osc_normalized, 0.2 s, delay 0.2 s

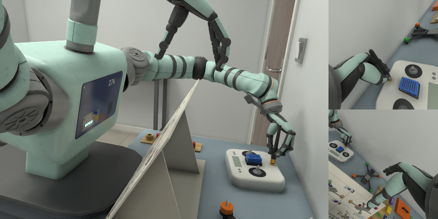R 357 -113 357, -8 0 -100, 100 0 -8, 81, tips 13 -10 103, 18 89 104, 3 90 105. L 570 185 77, -18 -32 -93, -88 47 1, 6, tips 14 -29 104, 21 -47 105, 6 -49 106. Base. Camera 428 -504 402, -25 91 -32, 96 28 4

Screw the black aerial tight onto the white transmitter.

[0.003, -0.001, -0.001, 0.000, 0.000, 0.000, -1.00, 0.000, 0.000, 0.000, 0.000, 0.000, 0.000, 0.000, 0.000, 0.000, 0.003, -0.002, -0.001, -0.002, 0.000, -0.332, 1.00, 0.001, 0.020, 0.009, 0.008, -0.007, 0.006, 0.001, -0.008, 0.001, 0.000, 0.000, 0.000]
